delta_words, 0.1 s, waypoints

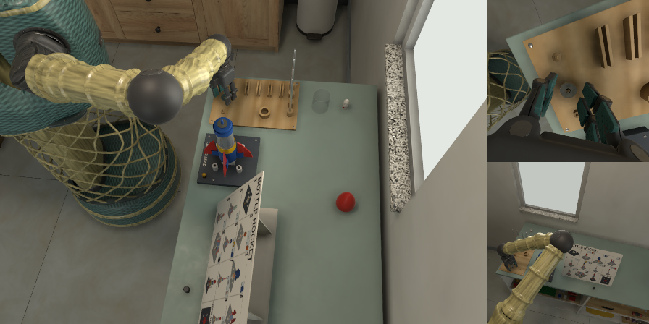R -140 1206 920, 0 100 -1, 75 0 -67, 48. Base. Camera 1236, -5 88 47, 100 6 0

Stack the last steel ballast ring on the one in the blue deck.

R down 4 cw 1 B500500500
